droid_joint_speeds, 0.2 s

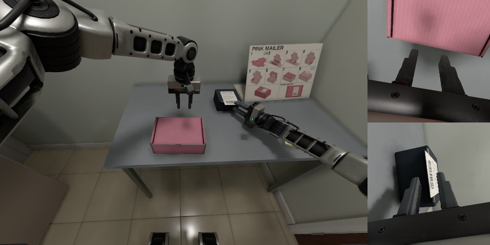R joints 36 48 -58 67 8 24 139, 610 -265 78, 82 56 -14, 11 8 99, 26. L joints 104 1 -121 62 118 -71 52, 522 -1 161, 0 0 -100, 2 100 0, 34. Torso joints 462. Base. Head 0 49. Camera 118 0 512, 66 0 -75, 0 -100 0

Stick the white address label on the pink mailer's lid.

[0.22, -0.22, -0.13, -0.29, -0.06, 0.02, 0.07, 0.76, 0.00, 0.00, 0.00, 0.00, 0.00, 0.00, 0.00, 0.69, 0.000, 0.000, 0.000, 0.00, 0.00, 0.00]
